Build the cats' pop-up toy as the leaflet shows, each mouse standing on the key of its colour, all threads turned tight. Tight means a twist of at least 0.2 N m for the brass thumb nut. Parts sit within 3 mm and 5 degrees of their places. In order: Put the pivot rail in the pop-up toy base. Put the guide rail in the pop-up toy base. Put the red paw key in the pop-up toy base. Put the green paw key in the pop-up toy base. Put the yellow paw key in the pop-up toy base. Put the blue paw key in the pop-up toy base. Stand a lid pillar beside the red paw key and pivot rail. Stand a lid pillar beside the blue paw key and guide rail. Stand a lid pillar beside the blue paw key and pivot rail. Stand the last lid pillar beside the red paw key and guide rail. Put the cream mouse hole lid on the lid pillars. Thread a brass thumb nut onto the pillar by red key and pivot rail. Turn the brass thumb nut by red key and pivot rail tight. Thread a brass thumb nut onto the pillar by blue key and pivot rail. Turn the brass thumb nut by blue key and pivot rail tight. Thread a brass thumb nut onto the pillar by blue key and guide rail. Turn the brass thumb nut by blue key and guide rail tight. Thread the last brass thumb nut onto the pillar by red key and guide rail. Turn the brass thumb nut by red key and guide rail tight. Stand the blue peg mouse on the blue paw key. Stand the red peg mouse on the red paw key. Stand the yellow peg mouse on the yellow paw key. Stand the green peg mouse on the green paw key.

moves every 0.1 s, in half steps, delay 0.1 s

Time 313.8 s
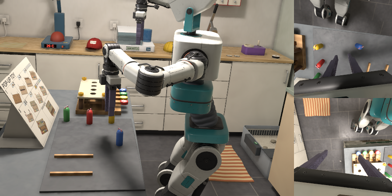C520 R492593745500600500490500401128e559544772 L468639585499600501537501407042e503580522

L554508420500502497500
L538508444
L524504466
L509502485
L502500494
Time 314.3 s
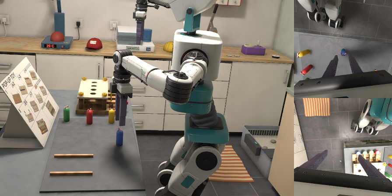C520 R492593745500600500490500401128e559544772 L478641569500600501536501407042e526581511

L500500497498500499500
L500500500
hold
hold
hold
L499514502
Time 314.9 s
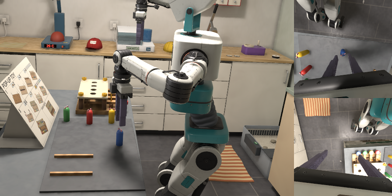C520 R492593745500600500490500401128e559544772 L479641568500600500536500407042e526581511

L499532502
L500552500
L500562500
L500552500
L500532500
